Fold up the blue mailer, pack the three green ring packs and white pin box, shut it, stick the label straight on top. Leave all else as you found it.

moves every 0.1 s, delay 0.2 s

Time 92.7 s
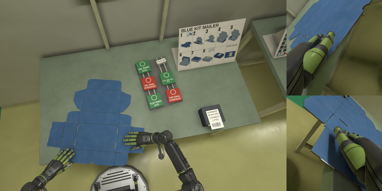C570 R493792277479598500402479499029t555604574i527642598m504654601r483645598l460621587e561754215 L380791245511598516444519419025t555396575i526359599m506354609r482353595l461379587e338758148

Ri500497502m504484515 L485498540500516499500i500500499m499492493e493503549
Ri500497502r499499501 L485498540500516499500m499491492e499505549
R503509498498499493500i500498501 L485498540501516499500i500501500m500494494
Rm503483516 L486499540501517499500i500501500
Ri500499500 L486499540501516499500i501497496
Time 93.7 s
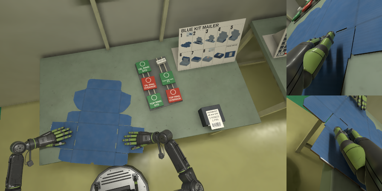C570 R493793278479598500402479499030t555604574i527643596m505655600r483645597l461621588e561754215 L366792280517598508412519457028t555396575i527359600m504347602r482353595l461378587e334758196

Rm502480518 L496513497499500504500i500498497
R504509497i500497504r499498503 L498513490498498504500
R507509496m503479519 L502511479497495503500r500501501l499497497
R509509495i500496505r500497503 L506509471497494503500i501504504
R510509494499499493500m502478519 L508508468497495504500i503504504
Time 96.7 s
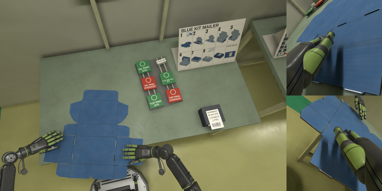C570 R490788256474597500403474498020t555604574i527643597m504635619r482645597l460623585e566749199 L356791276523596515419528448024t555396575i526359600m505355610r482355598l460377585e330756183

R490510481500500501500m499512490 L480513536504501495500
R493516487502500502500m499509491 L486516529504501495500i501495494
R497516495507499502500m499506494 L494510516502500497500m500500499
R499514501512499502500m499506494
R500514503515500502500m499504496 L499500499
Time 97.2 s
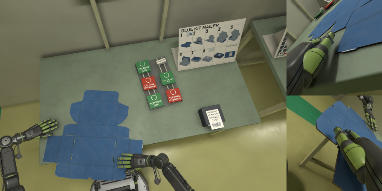C570 R483793246471596502404471496027t555604574i527643597m505649607r482645597l460623585e565751190 L346796295533592519420538454028t555396575i526361602m504347602r482355598l460377585e337753209

R500514503516500502500m500502497
R500514504515500502500m500502497 Lt499499500
R500514504513500501500m501500499 L506501502500501500500i500501500
R500510502508500499500m501497503 L523502508500505500500t500500501
Rt501500500i500496505m502497503 L540503514500509500500i500497496
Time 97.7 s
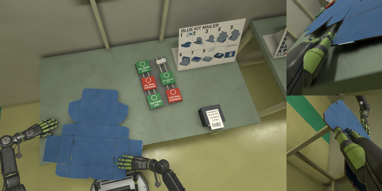C570 R483799249465589529406467487033t555604574i527648591m503657597r482645597l460623585e558755177 L346796295533592519420538454027t554395574i526360601m504347602r482355598l460377585e338753211

Ri499496504 L547501517501511500500t501501500
Ri499497503m502498503 L548500517500511500500t501500500
Ri499497503m501496506 L548499516500510500500
Ri499497503m501498503 L547499515501510499500
Rm501498503 L547500515501510499500
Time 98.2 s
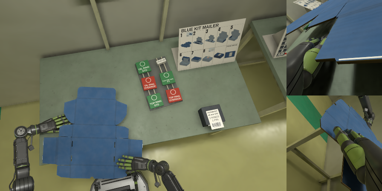C570 R483801249466589531406469486030t556604574i527643597m505654600r482645597l460623585e558756177 L368797303536592513413538468028t556396575i526360601m504347602r482355598l460377585e346754220

L541500514500509499500
Rm500498502 L523499508500505500500
Ri500500501m500499500 L506499502
hold
Ri500501499m499499501
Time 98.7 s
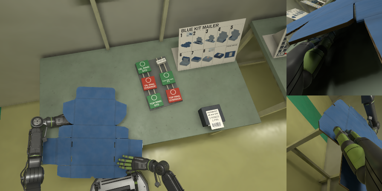C570 R483801250466589531406469486028t556604574i527641599m505653603r482645597l460623585e558756177 L387797309538592508410539481028t556396575i526360601m504347602r482355598l460377585e358751232

Ri500502498m499498502
Ri500502497m499499502
R499500500
R498500500500500500500
hold
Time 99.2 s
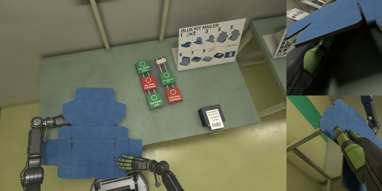C570 R483801250466589531406469486029t556604574i527643597m504653602r482645597l460623585e558756177 L387797309539592508410539481028t556396575i526360601m504347602r482355598l460377585e358751232

Rm500499501
R500500499
hold
R500493497495500499500
R500484495488501497500i500500501 L499498500
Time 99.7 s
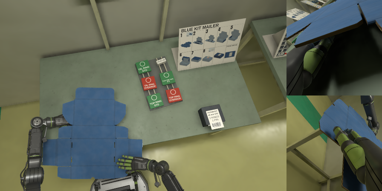C570 R483801249466589531406468486029t556604574i527643596m504654602r482645597l460623585e558756177 L387797309539592508410540481028t556396575i526360601m504347602r482355598l460377585e358751232

R498475496487502498500m500499501
R495469499490505499500e507495512 L500497500
R489475506492509501500m500501499e501502510
R483486513494514502500e494511511
R480493518495516502500 L500498499
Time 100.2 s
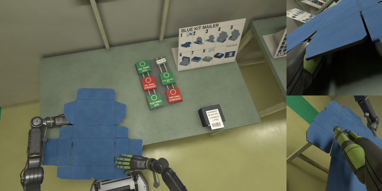C570 R481790249469594516405469499029t556604574i527643597m504653603r482645597l460623585e562753184 L387796309539592508410539481028t556396575i526360601m504347602r482355598l460377585e358751232

R480495519495516502500 L500497499
R480495519496516503500
R479495518496517503500 L499498499
R479495517496517503500 L499497499
R480495517496516502500
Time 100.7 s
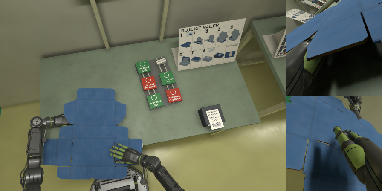C570 R470787259471594516411467531029t556604574i527643597m504653602r482645597l460623585e553765189 L387796309539592508410539481028t556396575i526360601m504347602r482355598l460377585e357751232

R487502511496511500500
R497510503497505498500
R504516497498501497500 L501498499
R506518495498500496500
R506518496498500496500
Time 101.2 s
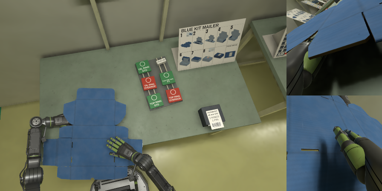C570 R465791264474596514417471548030t556604574i527643597m504654602r482646597l460623585e544772191 L387795309539592508410540481028t556396575i526360601m504347602r482355598l460377585e357751232

R506519496498500496500m500498502r500499501
R506522495497500495500
R507525495496500493500i500495506m500496506r500497504 Lm500501502
R507523495495499492500m500493509r500496505 L505494501i501497495
Ri500492510m500491512r500492510 L510488501500501499500i501496495m500499500
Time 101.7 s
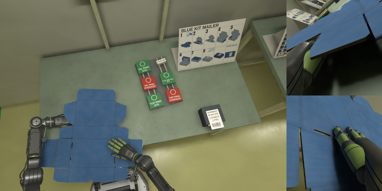C570 R467797263476596515417472548036t556605573i527651587m504662590r482651590l460624584e545771188 L386795308539592508410540481028t556396575i526360601m504347602r482355598l460377585e357751232

Ri501492511m501489514r501490512 L514485502499502499500i501496495m500499499
Rt500498503i501491512m501488516 L516484502499502499500i500497495
Ri501489514m501487517r501489513l501498503 L514487502i501497494m500500499
Rt500498504i501488515m502485519r501488514 Li501496494
Rt499498504i502486517m502483521r501487515 Li501496493m500500499
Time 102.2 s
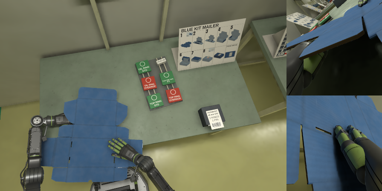C570 R467797263475595517418470548037t556605572i526652585m503663589r482650590l460623585e546770187 L392790309541591507411542482028t556396575i526359600m504347602r482355598l460377585e358751233

Rt499498504i502485518m502482522r501487515l500498501 Li501497493m500499499
R506522495t499498504i502485519m502481522r502486515l500498502 Lm500499499
Rt499498504i502484519m502480523r502486515l499500500 Li501499496
Ri502483520m502479524r502485516 Li501497494
R506524495i502482520m502478524r501485516l499501499 Li501496494
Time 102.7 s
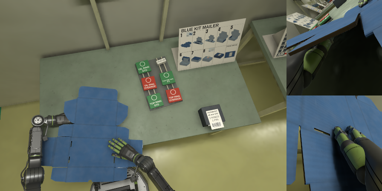C570 R467796263473595518418468548037t556603575i527650587m504661591r482649592l461622587e546770187 L392790309541591506411541482028t556396575i526359597m504347602r482355598l460377585e358751233

R508524502491496488500i502482520m502477524r501487514 L500498500i501495493
R510524509491494488500i501481520m502477524r501486515 L498500500501499500500
R511525514491493488500t498500501i500480521m501475525r500485516e499504532 L496502500i502496495
R512525517491494487500t498501500i497479521m498474525r498485515e497504533 L495502501i502495494
R512525519490494487500t499501499i496478522m497473525r497486513e497503535 L495503501i503496496
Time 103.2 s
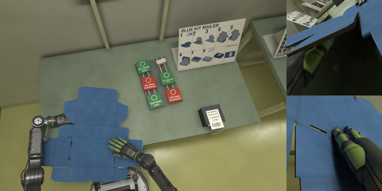C570 R468796267471594517415466541035t555602577i532648591m510658595r488646596l460623586e548769192 L391792308539592507410540481029t556396575i525358596m504347602r482355598l460377585e358752232

R512525519490495487500t501501498i493477522m496471525r496487512 L495502502501499499500i503495495
R512526520490496487500t501501498i492476522m495470525 L495502501i503497497
R512526519490496486500i491476521m494471525r495487512 L495502501501500500500
R512525519490496486500i491477519m494472523r494488511 L495502502i501498498
R512525518490496486500t501500500i490478518m493473522r494489510l500499500 L495504502500499500500t499500500i501499499
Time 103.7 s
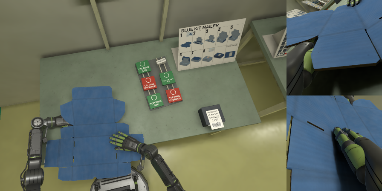C570 R470795276470594515411466530029t556604575i532643597m510653602r487643599l460623585e548769203 L388794308539592508410540480031t556396575i528354593m504347602r482355598l460377585e358752231

R510526512i492478518m493473521r493490509 L497503502i500499500
R509526506t499500500i492479517m492474520r492490509l501500500
Ri491479517m492474520r492491508l501499501 Lt500499499i499503505
Rm491474520r492491508l500500501 Lt501499499i498504505
Ri492479516r493492508
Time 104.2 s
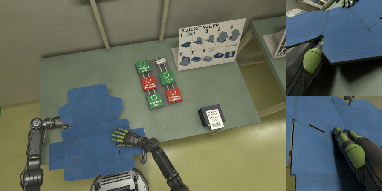C570 R472795281469594513409466525028t555604575i529642598m506653603r484643600l460623585e548769209 L387796308539592509411540480031t555396575i528353593m504347602r482355598l460377585e357752231

R507523502491503487500i492479516m492474520r493492507
R506513501493502489500i493480516r494492507l500500499 Lt501500499
R504500501495502492500m494475519r495492507l500501498
R502490499497502496500i496482514l500500499
R499484496498502498500i497484511m498478515r497498501
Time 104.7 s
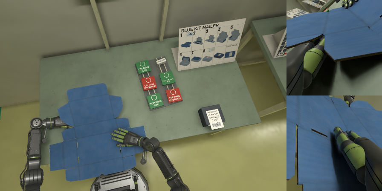C570 R472793281468594513409466524022t555604575i523636604m501647609r478637605l460623585e548768209 L387796308539592509411540479029t555396574i527356596m504347602r482355598l460377585e357752231

R494485486498505498500i498490506m498484510r504507494
R491489477498508498500i499498501m500492505r506509492e499503482 Lt500500501
R489493471498510499500i505513492m501499501r506507493
R487495469498511500500i506517488m503504498
R487496470498510500500i506514489m502507496 Lt498499500
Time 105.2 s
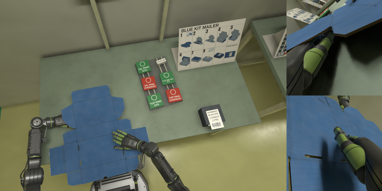C570 R468787273469594515412466534008t555604575i521626612m498628622r482643599l460623585e548769201 L387796309539592509411540480030t557396574i527356596m504347602r482355598l460377585e357752231

R489497472498509500500i503508493m505515489r500501499 Lt497499500
R495505482498506498500i502506494m505516488 Lt497499500
R501513491498502497500m504512490 Lt499500500
R505517496497500496500i500503496m501509491 Lt502501500
R506518497497500496500m500506493
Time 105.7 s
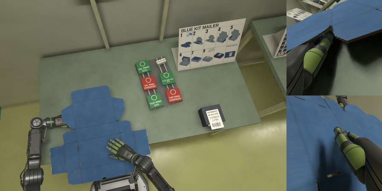C570 R465789262473595515417469547026t555604575i527643598m504647609r482645597l460623585e544771189 L387796308539592509411540479029t554395574i527356596m504347602r482355598l460377585e357752231

R505518497498500496500m500503496
R505519496498500495500i500501498m500500501
R506521495497500494500m500499502e498502497
R507524495496499494500m500497504r500497504e497502498 L501497500
R505522498495499494500i501497504m500495507r500496505l500499501e496503502 L504492500500501500500
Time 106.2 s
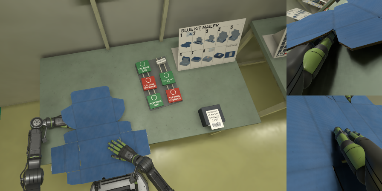C570 R467796261477596514416473548035t555604575i526648591m504659594r482649592l460623584e545770187 L387796308539592509411540479030t556396574i527356596m504347602r482355598l460377585e357752231

R504520500t499500501m501493509r501493508l500499501e496504507 L508486501500501499500
R504519502494500492500i502495506m501492510r501491511l500498504 L511483502499501499500t499499500
R504518503i501494507m500491511r501491511l500498503 L511484502499502499500
Rt499499502i500493508m499491511r500490512 L507490501t500499499
Ri500493507m498490511r499490512l499499501 L502496501
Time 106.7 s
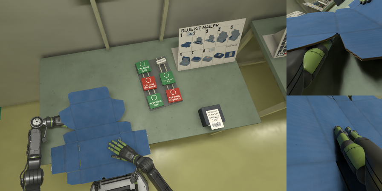C570 R467797262475595517417470546034t556604573i528648590m506659594r483649592l460624584e545770186 L391790308540591508411541481030t555396576i527356596m504347602r482355598l460377585e358752231

R504519500i499494507m498490511r498492510l499498502
Rt498500502i499494506r498491511 Lt502500498
R504518501i499493507m498486515r498488513
R503517505i499492508m497485516r498487514 L501500502t502499497
R503516509492500492500i498491509m497485516 L502500503t503499497
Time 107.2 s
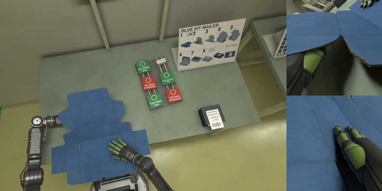C570 R467797262475595517417469546034t556604574i528648590m506658595r484649593l460623585e545770187 L391789308540591507411541482030t554396575i527356596m504347602r482355598l460377585e358752231

R503515512492501493500t500499502i497491510m496484516r497487513 L504500503
R502514513492501493500i497491510m496483516r496487513 L504501503
R501513514493501493500i497491510m495483517r496487513 L504501503500499500500t504500498
R502513513493501493500t501500500i496492509m495486514l500501499 L504500503
R502513508t501500499i496492509m494487514r496489511
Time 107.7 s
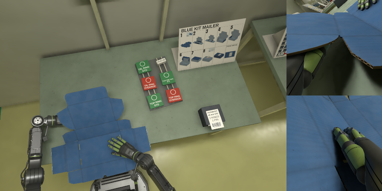C570 R466796267472594518417467544030t556603576i528643595m506654600r484645597l460622586e545772191 L393789309541591508411541481028t554395574i527356596m504347602r482355598l460377585e358752232

R503514504t501500498m494490511 Lt503500498
Ri496493508m494489511 Lt505501498
Rt499501499m495487512r496491508 Lt506502498
R503515502t498501500i496492508m495488512 L501500500t506502499e496499498
R505517500491503491500i497492509m495488512r496492507 L501495494500499500500
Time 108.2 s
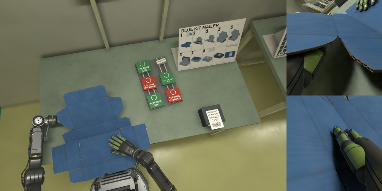C570 R466796269472594518416467544029t557603574i527642598m505653602r483643600l460623585e544772193 L393789310541591508411541480028t553395574i527356596m504347602r482355598l460377585e359752232

R508520497491504490500t499500500i497492508 L500488486500497501500t504501499
R509522495491505489500i497493508m495487512r497492507 L501485481500496501500t505501499
R510522494490505489500t501500500m495487513r497492508 L501483480500496500500
R510522495 L503478479500498500500
Rm495484517 L505474477t508502498
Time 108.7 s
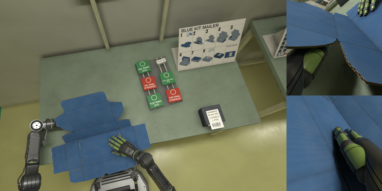C570 R467797267474595518417469547033t555604574i526647593m504657597r481647595l460623585e544771191 L393783303539592510412540475029t553395575i527356596m504347602r482355598l460377585e352757223

Ri498488514r499488513 L508474473
Ri499487514m496482519r500487513 L509480470500500500500
Ri499486515m496481519r500486514 L510491467t506502499
Rt501499500i499485515m496480520r500486515l501500501 L510502465500501501500
Ri499485515m496480520 L510510466501501501500
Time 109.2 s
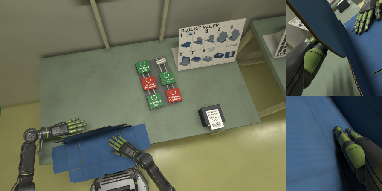C570 R467797267475595517417469547033t556604574i526647592m504658596r481647594l460623585e544771191 L397772287538592511412540474029t557396574i527356596m504347602r482355598l460377585e345760210

Rt500500501i500485515m496478521r501486515 L510515468503501501500
Rl500501499 L509520472509503503500t504502500
Ri500484516m496477521r501484515l499501498 L508522477513504505500t503502500
Rm496476522r501484515 L506515487509503503500t502501501
Ri500483516m496474522r501484515 L503506496t503502502
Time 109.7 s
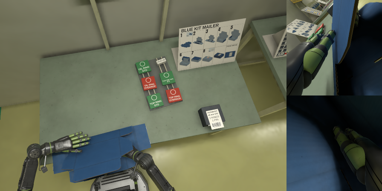C570 R467796267475595518418469547033t556604575i526646594m504657598r481647595l460624585e544771190 L401780271534592521410538481029t556396573i527356596m504347602r482355598l460377585e342766192

Ri500483516m496474522r502485515l500501499 L501503501501501501500t504503502
Rm496474522r502484514 Lt507504502
Ri499483516m496474522r502485514 Lt507505503
Rl500501498 L501503502t506504503
Rm496473522 Lt506504504
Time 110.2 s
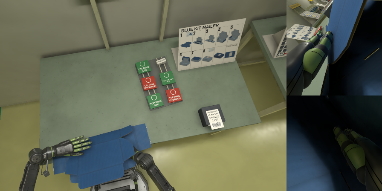C570 R467796267474595518418468547031t556604575i527644596m505655600r482645597l460623585e544771190 L402781270535591523409539483028t552394572i527356596m504347602r482355598l460377585e342767190

Lt507505504
Rl500501499 Lt507504504
Rm496473522
Ri499483516m495472522l499502498
Rl499502498 Lt508506504
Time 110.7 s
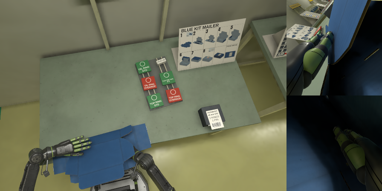C570 R467796267474595518418468547030t556604575i527644596m505655600r482645598l461622586e544771190 L402781269535591523410539483029t553395574i527356596m504347602r482355598l460377585e342767191

hold
Ri499484515m495472522
Ri499483515l500499500 Lt507505503
Rm495471523r502486512l500499501 Lt508505503
Lt507504503
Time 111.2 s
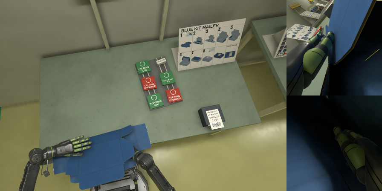C570 R467796267474595518418468547030t556604575i527644597m505654601r482644598l460624584e544771190 L402781270535591523410539483030t554396574i527356596m504347602r482355598l460377585e342767191

hold
Lt506504503
Rr502487512 L499502505499500501500t507505503
Ri499484514 L495493518494499499500t508505502
L491485534489497497500
